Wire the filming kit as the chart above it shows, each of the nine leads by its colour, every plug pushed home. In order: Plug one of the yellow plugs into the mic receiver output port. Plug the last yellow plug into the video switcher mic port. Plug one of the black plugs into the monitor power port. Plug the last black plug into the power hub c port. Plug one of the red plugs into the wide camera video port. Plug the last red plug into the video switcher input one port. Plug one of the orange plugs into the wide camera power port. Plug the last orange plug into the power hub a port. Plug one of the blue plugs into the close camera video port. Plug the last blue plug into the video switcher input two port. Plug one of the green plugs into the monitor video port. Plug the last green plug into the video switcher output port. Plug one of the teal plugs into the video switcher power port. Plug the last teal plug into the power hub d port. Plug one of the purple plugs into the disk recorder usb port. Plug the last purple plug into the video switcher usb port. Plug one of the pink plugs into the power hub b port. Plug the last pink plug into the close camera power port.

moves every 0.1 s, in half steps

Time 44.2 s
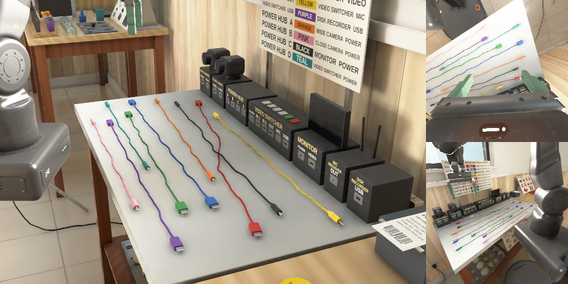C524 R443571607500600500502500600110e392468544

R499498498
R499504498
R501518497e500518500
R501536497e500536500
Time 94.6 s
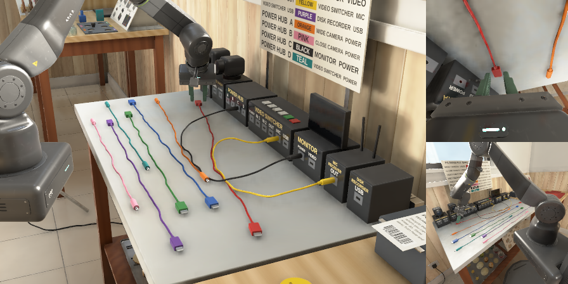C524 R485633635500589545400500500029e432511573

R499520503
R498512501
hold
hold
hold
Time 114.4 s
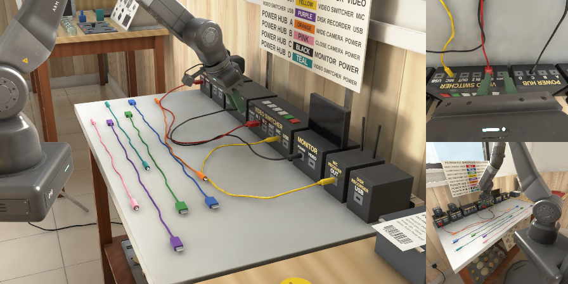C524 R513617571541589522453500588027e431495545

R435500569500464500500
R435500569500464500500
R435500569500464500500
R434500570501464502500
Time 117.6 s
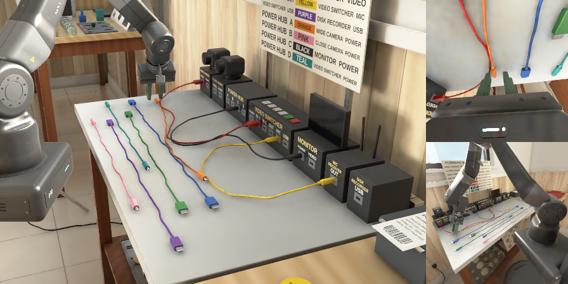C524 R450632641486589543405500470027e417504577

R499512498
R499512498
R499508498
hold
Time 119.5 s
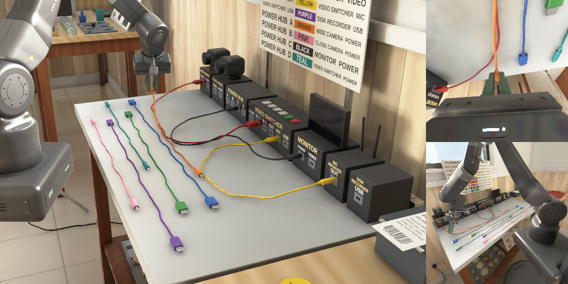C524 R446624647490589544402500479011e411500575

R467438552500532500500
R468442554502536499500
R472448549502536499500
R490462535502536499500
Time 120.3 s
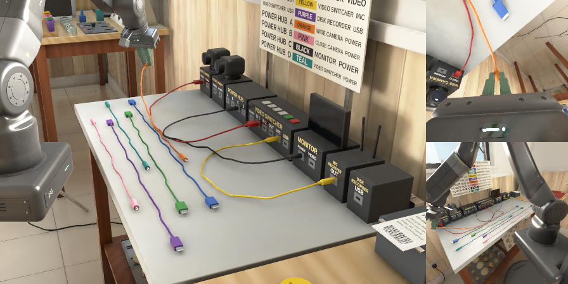C524 R445610660514589543405499533011e399497575

R552514483500536500500
R552514483500536500500
R554516482499536498500
R554516482501536497500
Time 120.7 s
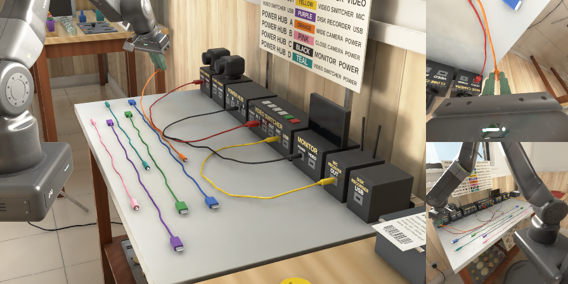C524 R456613657526589537418500557011e402500578

R552514483502536499500
R553514480500538500500
R554516482500538500500
R553518485500536500500
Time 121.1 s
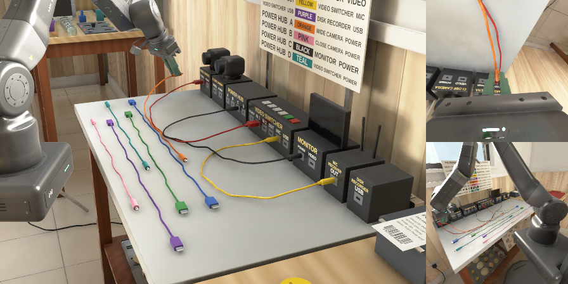C524 R468617653535589529437500578011e407504581

R552522487500534500500
R549528494500532500500
R546530500501528497500
R535528501501520497500
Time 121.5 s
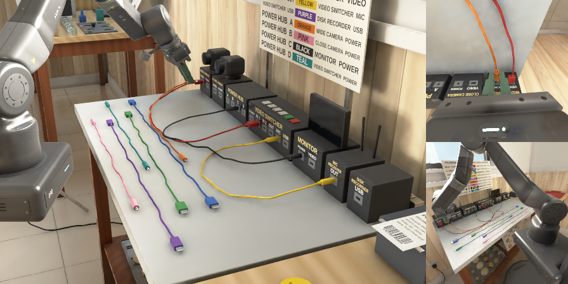C524 R480623652541589519458500591011e413511587

R523522504500512500500
R511510503500506500500
hold
hold
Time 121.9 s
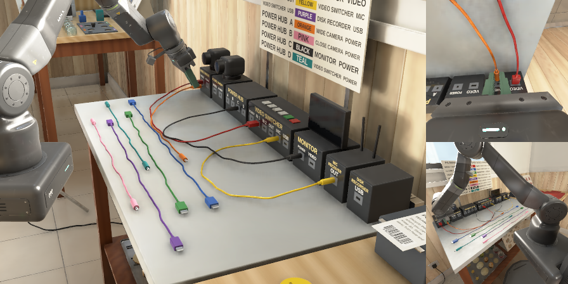C524 R483626653542589517463500593011e415514589

hold
R505498502
R515498506500498500500
R519498506
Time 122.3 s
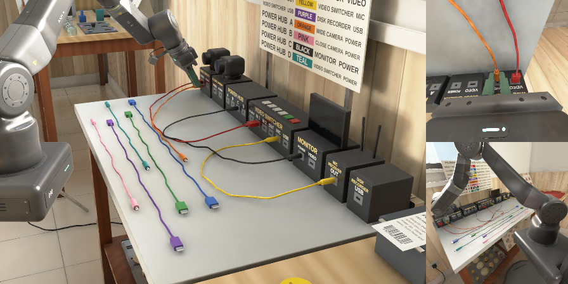C524 R485626654542589517463500593011e416515589

R518498504
R516498505
R516498505
R520498507
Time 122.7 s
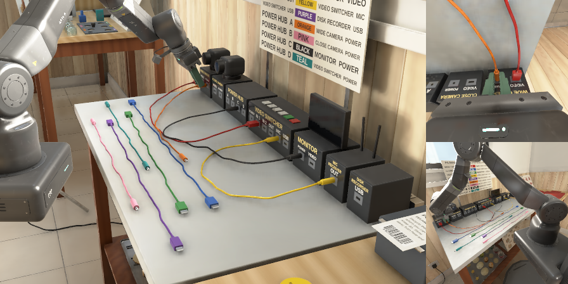C524 R487626655541590516463501593011e418517590

R523498508
hold
hold
R505498502
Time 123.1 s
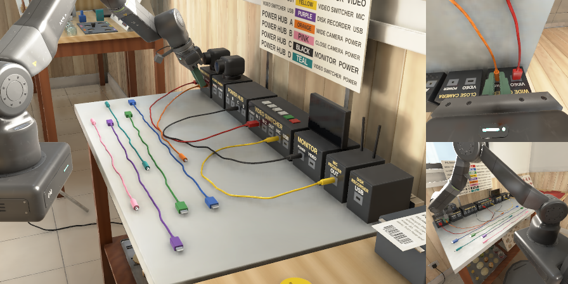C524 R488626655541590516463501593011e418518590

R499498498
R497498499
hold
R499496498
hold
R499496498502500499510
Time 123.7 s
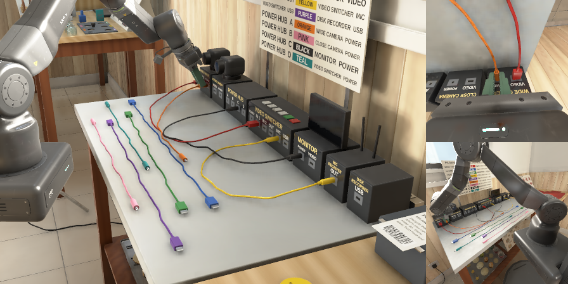C524 R488626655542589517463500593011e418517590

hold
hold
hold
hold
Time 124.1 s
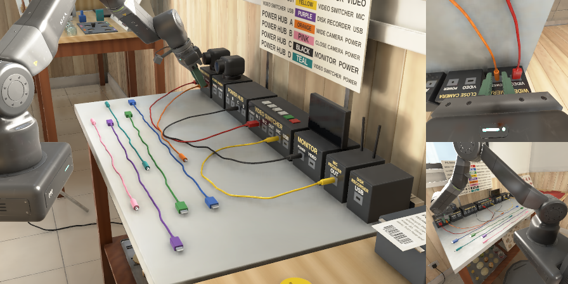C524 R488626655542589517463500593021e418517590

R493486495
R485472490
R479458475500504500500
R478456455500512500500
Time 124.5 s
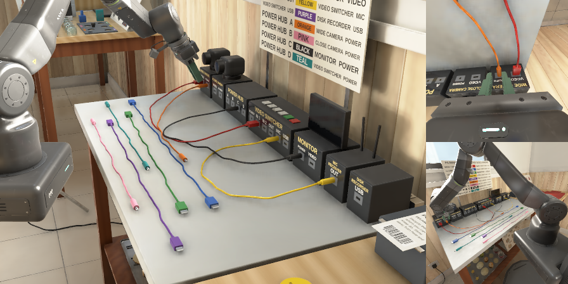C524 R485620652543589516465500594021e415512587

R483470427500522500500
R488490404500530500500
R493500395500534500500
R492502393500536500500
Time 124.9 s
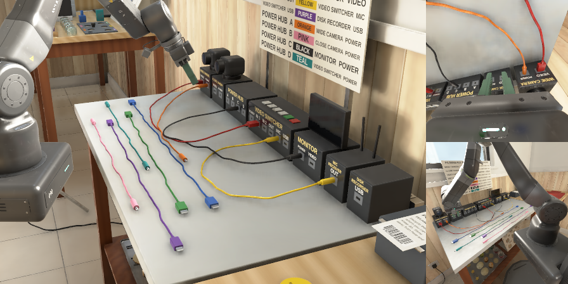C524 R483618631545589506487499599021e413503578

R493500392498536501500
R492500393498534501500
R492502393500534500500
R492500393500534500500
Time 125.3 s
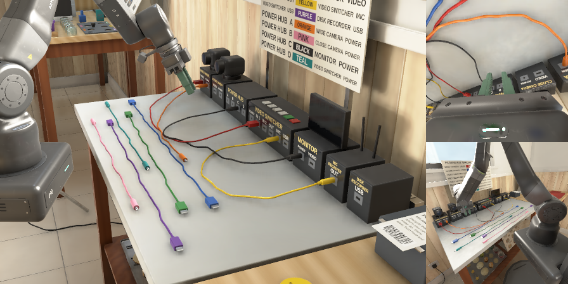C524 R481618607545589494514499599021e413497570

R493500395500534500500
R493500395500534500500
R492500393498536501500
R490502394498536501500
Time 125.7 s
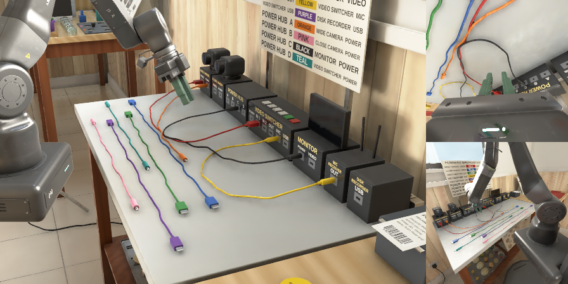C524 R480618584542589483539500592021e414493561

R490502394500534500500
R492500393500534500500
R492500393498534501500
R490500394498534501500
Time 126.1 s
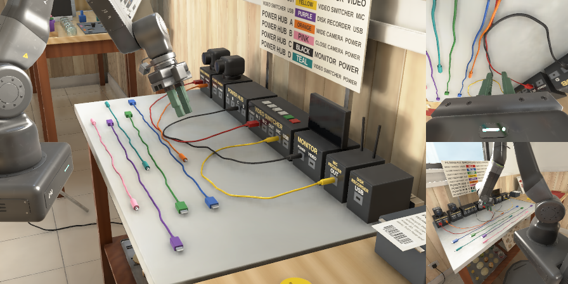C524 R478619561535589472562500579021e415490553

R490500394499534498500
R490502398499534498500
R491508413500536500500
R491516434500536500500
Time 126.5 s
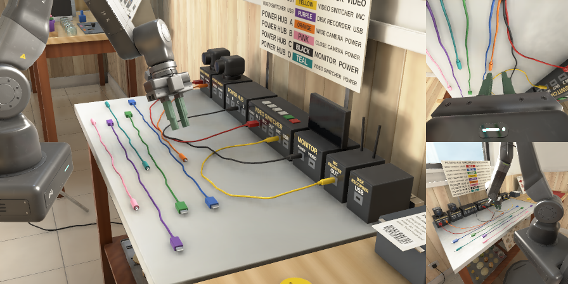C524 R477620540527589464581499559021e418489545

R494526460498534501500
R496532480498532501500
R498526492500524500500
R498518496500514500500
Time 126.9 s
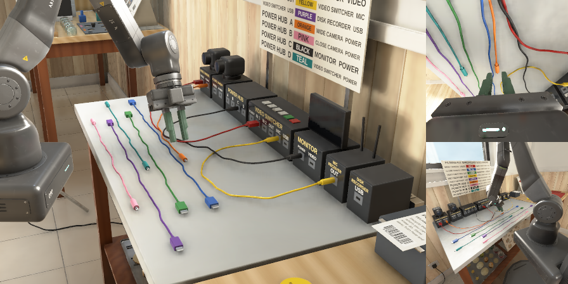C524 R476626536519589459591500541021e425492547

R499508498500508500500
hold
hold
hold
R503508489500498500500
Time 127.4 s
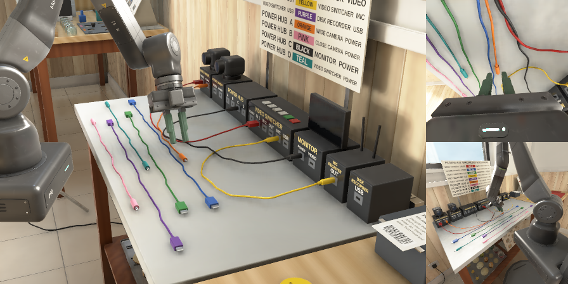C524 R476627536517589459592500539021e426493548

R507516480500496500500
R506520481
R502520487
R502518495
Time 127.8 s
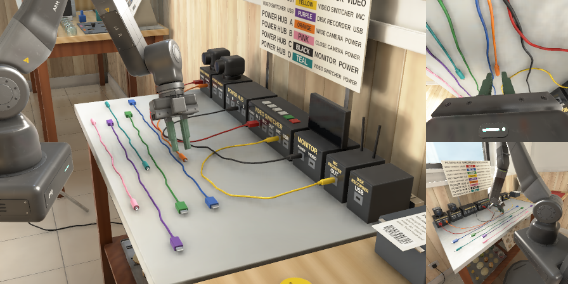C524 R478631533518589459591500540021e431496548

R501514497
R499514498
R497512499
R497506499
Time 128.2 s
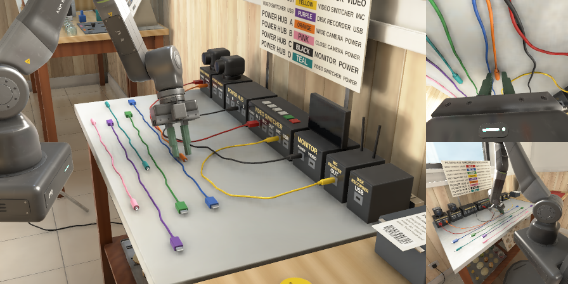C524 R478635533518589459591500541021e434498549

hold
hold
R499500498500500500479
hold
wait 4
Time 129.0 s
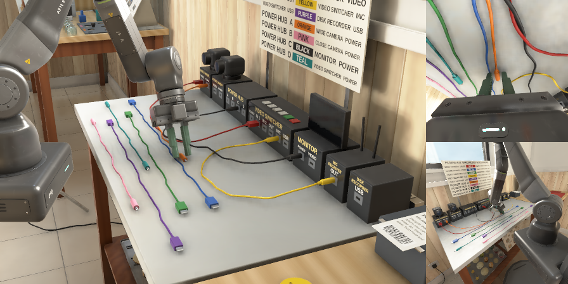C524 R478635533518589459591500541019e434498549

hold
hold
R500496500499498498500
R500486504499496498500
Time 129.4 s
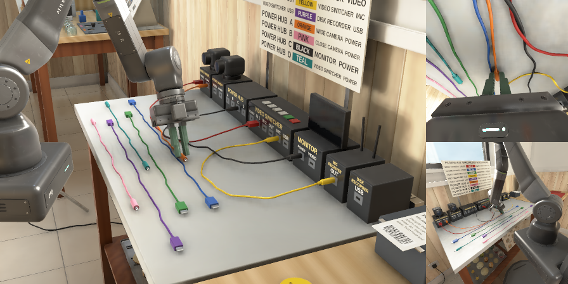C524 R478634533519589458591500541011e434498549

R501470511502492499500
R504446523502482499500
R507434537500474500500
R510450552500470500500
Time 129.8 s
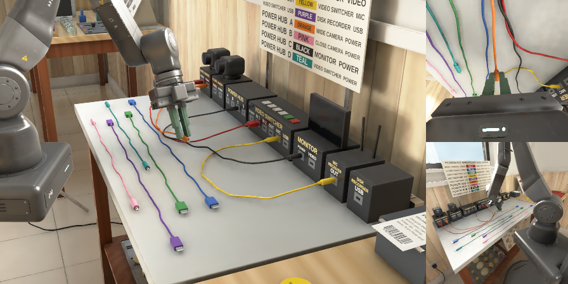C524 R479623539525589462584500555010e424492547

R513472561500466500500
R514488568500464500500
R514496568500464500500
R514498568500466500500
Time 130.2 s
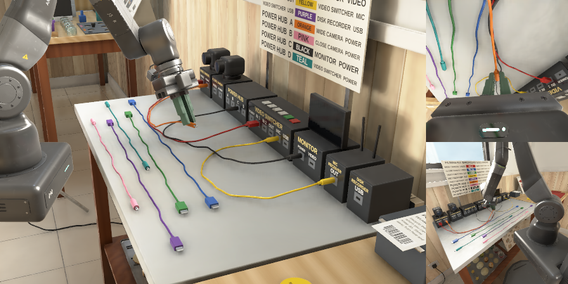C524 R482621554534589470566500575010e420491550

R513498570500466500500
R513498570502464499500
R514496568502464499500
R511496567500464500500
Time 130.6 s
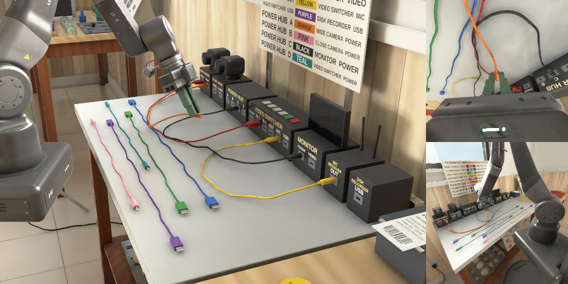C524 R485620570541589480543500590010e419492555

R512496568500464500500
R513498570503464501500
R512498568503464501500
R512496568500464500500
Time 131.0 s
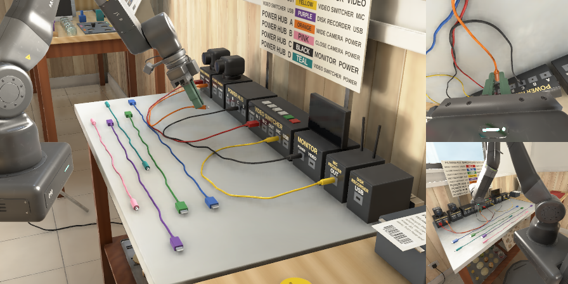C524 R488620586545589492517500599010e419494559

R512496568500466500500
R511498569502466499500
R511498567502464499500
R515498565500464500500
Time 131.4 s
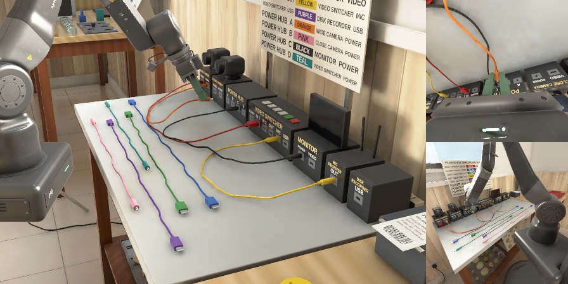C524 R491620601545589505490500599010e419496563

R518504563500464500500
R523516551502468499500
R528524535502474499500
R527524520500480500500
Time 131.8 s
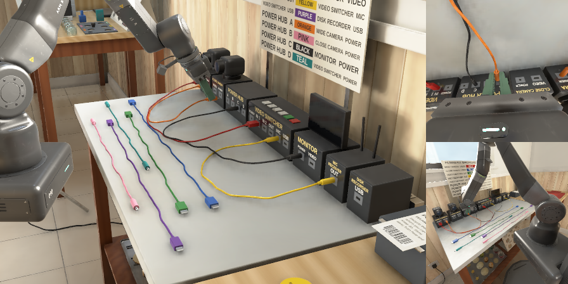C524 R497624612543589515468500595010e423501568

R520520512500486500500
R509510504
R502502499
hold
hold
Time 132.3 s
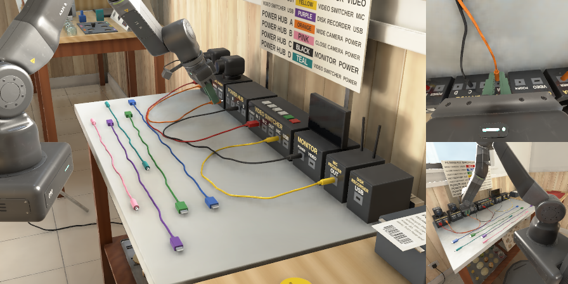C524 R499626613542589516464500593010e426504569

R507498501
R515498506500498500500
R517498507
R516498505
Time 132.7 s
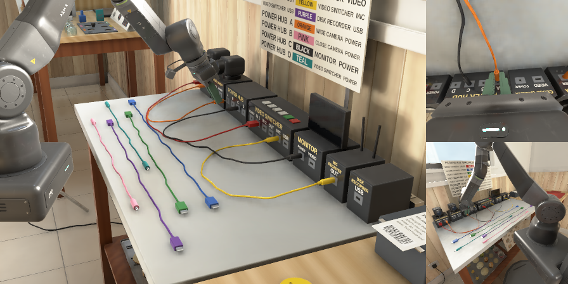C524 R502626614542589517463500593010e427505570

R515498503
R516498505
R519498506
R520498507
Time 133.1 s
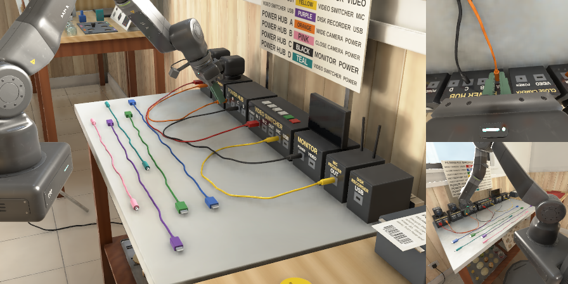C524 R504627615541590516463500593010e429506571

R520496507
R511496503
R505496502
R499496498
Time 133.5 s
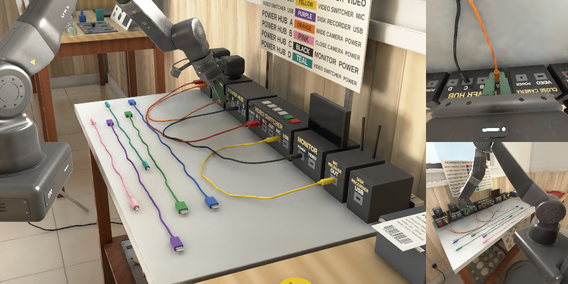C524 R504627615541590516463500593010e429507571

R496496497
hold
hold
R498498496500500500518
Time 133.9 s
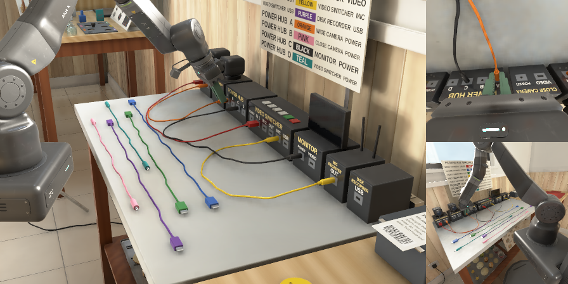C524 R504627615542589517463500593010e429506571

hold
hold
hold
hold
hold
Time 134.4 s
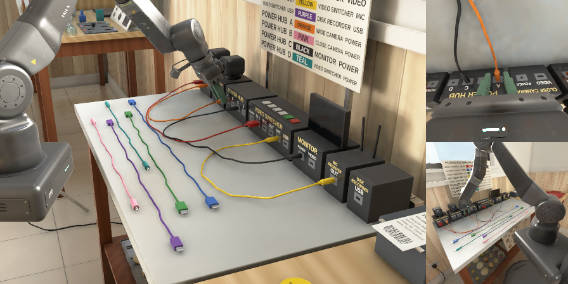C524 R504627615542589517463500593028e429506570

R495490498
R488476495
R475462496502496499500
R455456497500488500500
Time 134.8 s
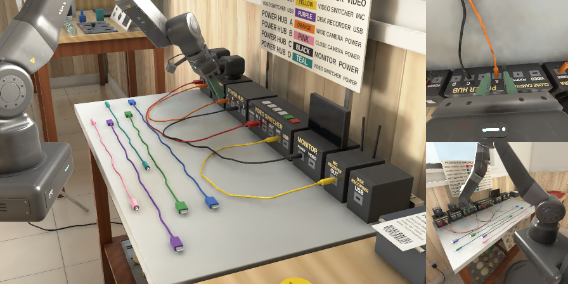C524 R500621615542589518460500592028e426503568

R441464505500476500500
R437482514500468500500
R437496518500464500500
R435500519500462500500
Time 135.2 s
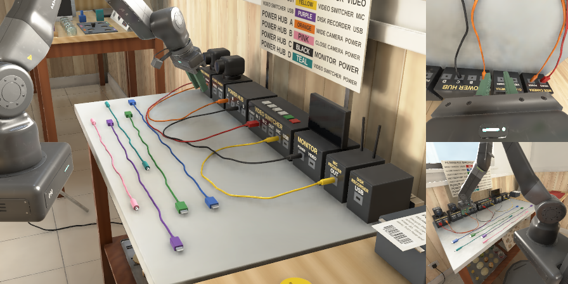C524 R487618618536589528439500579028e418497565

R435500519500462500500
R435500519500462500500
R434500520501462502500
R435500519501462502500
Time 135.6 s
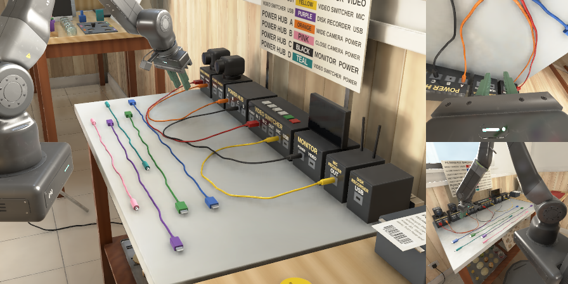C524 R472618622527589537419500559028e412494564

R435500519500462500500
R434500518498462501500
R434500518498462501500
R434500518500462500500
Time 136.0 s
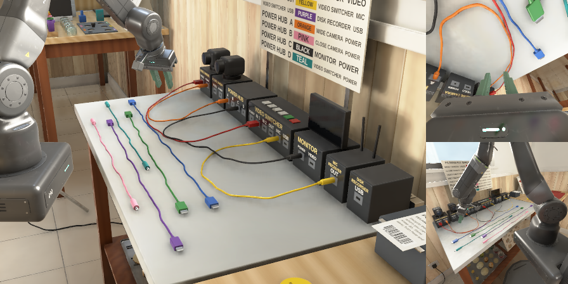C524 R458618627515589543406500533028e408492563

R434500518500462500500
R434500518501462502500
R436500517501462502500
R436500517500462500500
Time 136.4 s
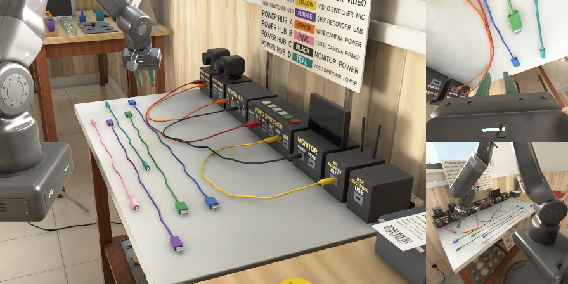C524 R444619631502589546400500505028e404491563

R442502516500462500500
R452504512500462500500
R465508508500462500500
R477510504501464502500
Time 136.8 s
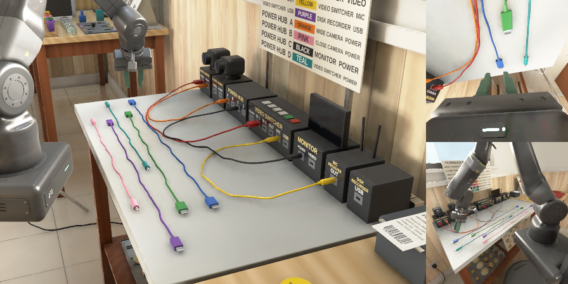C524 R434620634490589544403501476028e403492565

R487510500499470503500
R495506498500478500500
R496504497500488500500
hold
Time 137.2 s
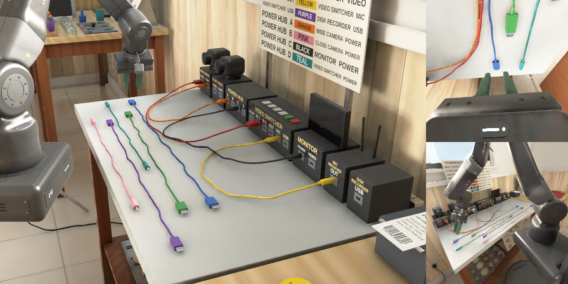C524 R433622634483589542407500463028e406494567

hold
hold
R499508503
R498520508
R495534516
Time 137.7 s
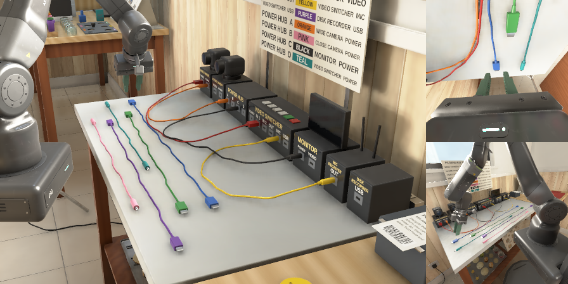C524 R433624635483589542407500463028e406495569

R494546519
R496542514
R497532506
R496524502
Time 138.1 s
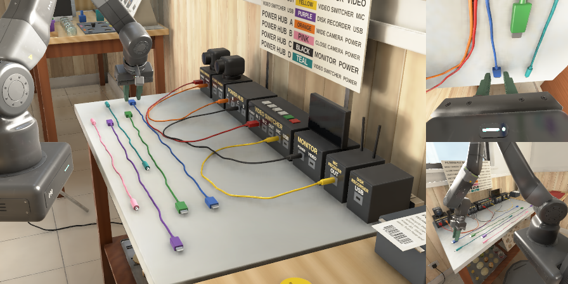C524 R432633638483589542407500463028e409500576

R498518501
R500508500
hold
hold
R499498498500500500472
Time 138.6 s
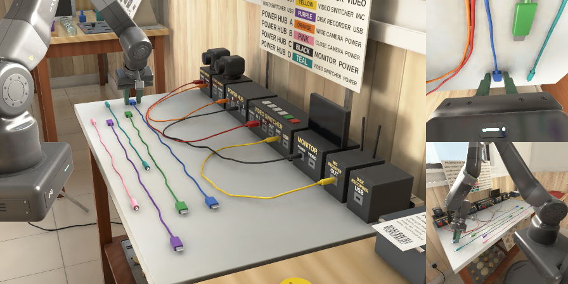C524 R432635638483589542407500463028e410502578

hold
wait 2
R499500498
hold
R499496498
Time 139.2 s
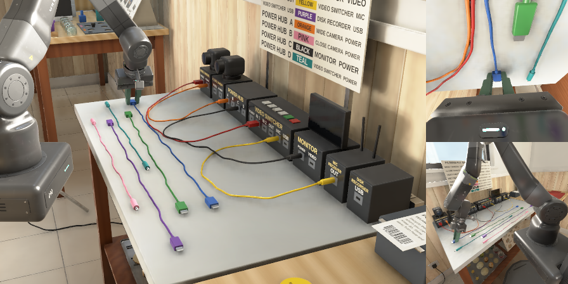C524 R432635638483589542407500463019e410502578

R504484498500504500500
R508468498500510500500
R517448498500520500500
R529438498497528499500
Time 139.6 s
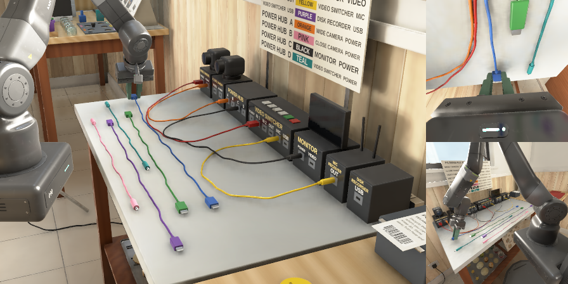C524 R434629638486589543404500471019e407498574

R538450498495532498500
R542472498495534498500
R545488498493536499500
R545494498492536498500
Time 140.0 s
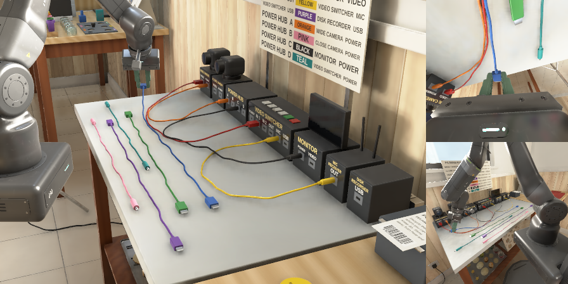C524 R443622638498591541400499496019e405495570

R545498496493536499500
R545498496494536501500
R547498495496538500500
R545498496497538499500
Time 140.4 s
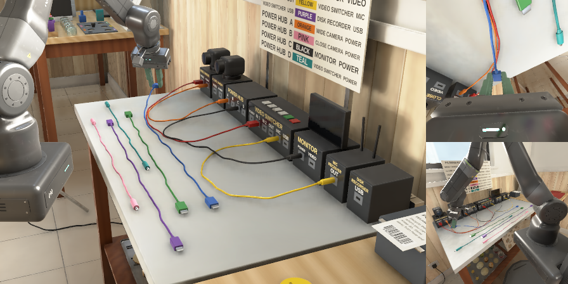C524 R453621638508593535403499524019e407497572

R545496496497536499500
R547496495498536501500
R547496495502538499500
R545496496503538496500
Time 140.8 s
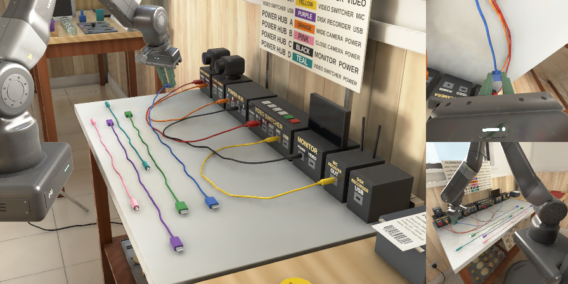C524 R464621637517594531414500550019e410498573

R543496495504536495500
R545496494504536495500
R545496494506536494500
R545496496506536494500
